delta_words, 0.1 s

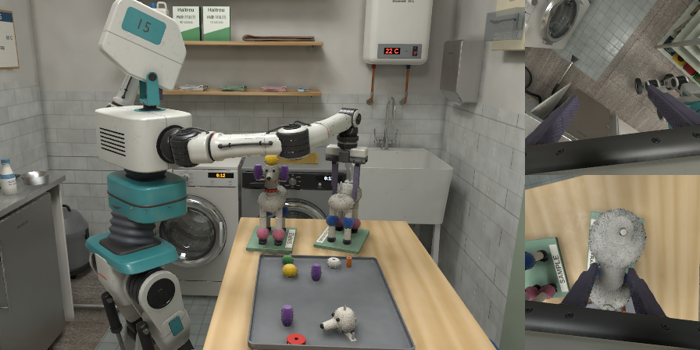R 275 456 1467, 0 100 0, 92 0 -39, 55. L -484 183 2041, 0 100 0, 68 0 -73, 128. Base. Camera 621, 0 25 97, 100 -1 0

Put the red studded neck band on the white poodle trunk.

R up 33 near 1 tipaway 1 close 4 L right 0 B500500500
